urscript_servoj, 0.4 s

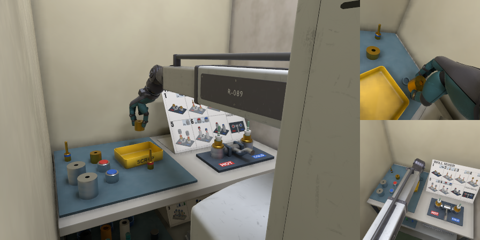R joints -3 88 199 18 -55 -31, 817 108 131, 0 0 -100, 88 48 0, 33, tips 15 21 122, 24 68 123, 6 69 123, -8 29 64, -17 31 57. Torso joints 699. Base. Camera -147 353 433, 88 -39 -28, -40 -92 2
servoj([-0.0602, 1.5309, 0.199, 0.3180, -0.9595, -0.5469])
rq_move(164)
set_thumb([0.015, 0.021, 0.122])
set_index([0.024, 0.068, 0.123])
set_middle([0.006, 0.069, 0.123])
set_ring([-0.008, 0.029, 0.064])
set_little([-0.017, 0.031, 0.057])
set_torso([0.699])
set_base([0.000, 0.000, 0.0000])

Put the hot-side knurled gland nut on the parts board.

servoj([-0.1676, 1.4741, 0.242, 0.2630, -0.8698, -0.4401])
rq_move(205)
set_thumb([0.016, 0.036, 0.118])
set_index([0.023, 0.060, 0.122])
set_middle([0.006, 0.061, 0.120])
set_ring([-0.008, 0.029, 0.063])
set_little([-0.016, 0.031, 0.058])
